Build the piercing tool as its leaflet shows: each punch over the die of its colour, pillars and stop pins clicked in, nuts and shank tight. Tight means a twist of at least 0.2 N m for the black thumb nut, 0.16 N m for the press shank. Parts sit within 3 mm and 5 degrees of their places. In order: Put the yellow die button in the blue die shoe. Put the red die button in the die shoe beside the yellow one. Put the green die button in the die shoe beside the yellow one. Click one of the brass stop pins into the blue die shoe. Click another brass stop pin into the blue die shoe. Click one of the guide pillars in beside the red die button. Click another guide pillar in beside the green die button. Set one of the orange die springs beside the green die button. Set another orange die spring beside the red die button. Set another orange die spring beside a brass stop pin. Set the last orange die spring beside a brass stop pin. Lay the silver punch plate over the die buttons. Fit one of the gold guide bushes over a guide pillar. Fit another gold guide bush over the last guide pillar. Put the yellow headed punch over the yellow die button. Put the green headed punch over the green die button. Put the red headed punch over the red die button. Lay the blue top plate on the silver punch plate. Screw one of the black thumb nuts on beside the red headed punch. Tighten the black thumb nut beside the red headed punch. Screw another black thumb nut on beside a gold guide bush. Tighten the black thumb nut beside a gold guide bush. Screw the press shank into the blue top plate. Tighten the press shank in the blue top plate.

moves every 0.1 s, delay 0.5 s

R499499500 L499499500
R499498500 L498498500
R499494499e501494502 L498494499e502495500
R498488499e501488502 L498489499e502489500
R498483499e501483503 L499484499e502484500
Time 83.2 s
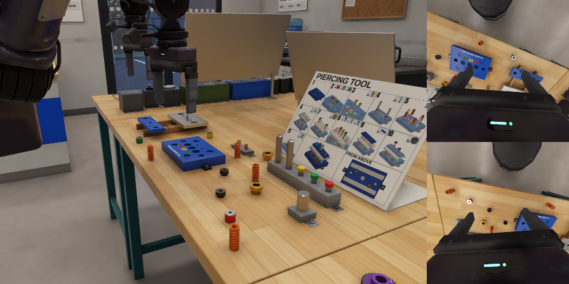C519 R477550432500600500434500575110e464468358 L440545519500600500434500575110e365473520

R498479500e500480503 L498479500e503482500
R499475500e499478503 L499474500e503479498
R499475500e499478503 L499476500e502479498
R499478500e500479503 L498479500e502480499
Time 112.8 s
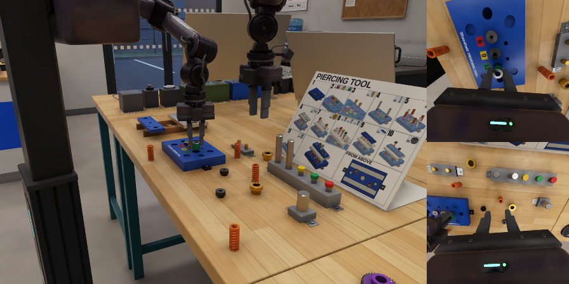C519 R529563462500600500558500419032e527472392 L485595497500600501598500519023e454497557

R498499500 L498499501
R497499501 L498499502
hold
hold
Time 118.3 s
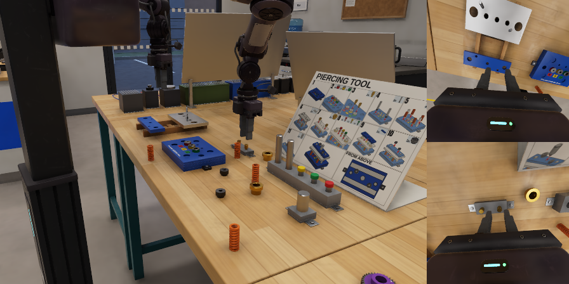C519 R526595514499600500544500410027e531490449 L449563572500600500559500419032e384466593

R501517496
R501516497500501500473
R500509499500500500500
R499503499
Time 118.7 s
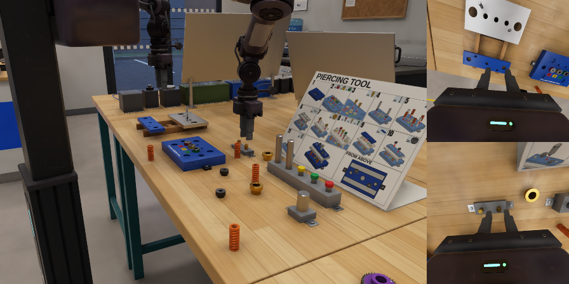C519 R526595513499600500544500410027e531491449 L449563572500600500559500419032e384466593

hold
hold
hold
R500497498
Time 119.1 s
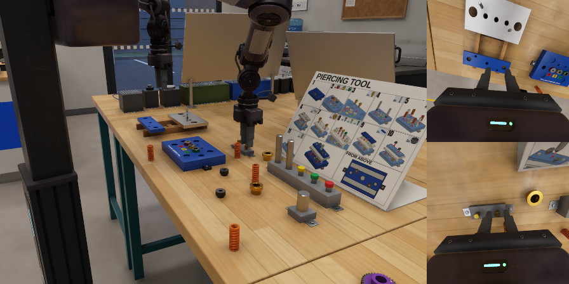C519 R527603512500600500543500410027e530494449 L449563572500600500559500419032e384466593

R500489498
R498480498
R490476498
R480477499
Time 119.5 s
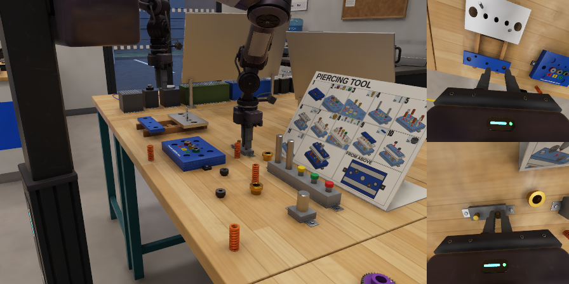C519 R527603513500600500544500410012e530494449 L449563572500600500559500419032e384466593

R462481499e499494505
R446485500e496498512
R437490500
R437494499
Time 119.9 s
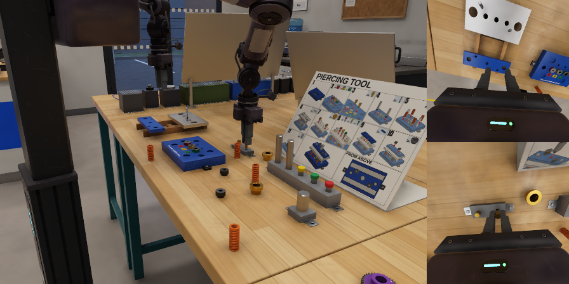C519 R526597512500600500544500410012e531491447 L449563572500600500559500419032e384466593

R446499499
R459505499
R478512498
R492516498
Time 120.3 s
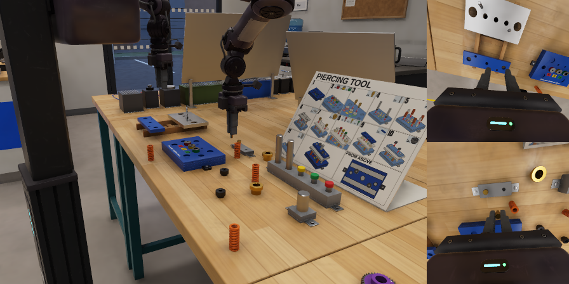C519 R504589513501600500544500410012e530490451 L449563572500600500558500419032e384466593

R499511498
R500503499
hold
hold
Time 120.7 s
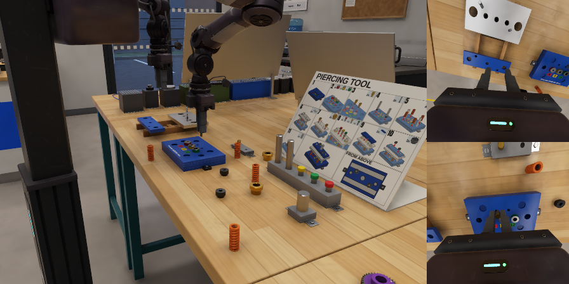C519 R486591513501600500544500410012e526495457 L449563572500600500559500419032e384466593

hold
hold
hold
R500501499
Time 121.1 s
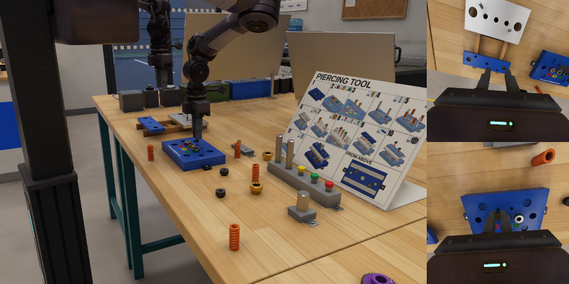C519 R486595513500600500544500410012e525497458 L449563572500600500559500419032e384466593

R501503499
R500504498
R500505498
R500505499
R499505499
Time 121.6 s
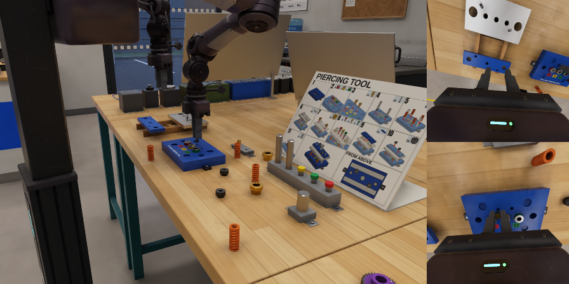C519 R485595513500600500544500410012e525497458 L449563572500600500559500419032e384466593

R499505498
R500506499
R500507499
R500507499
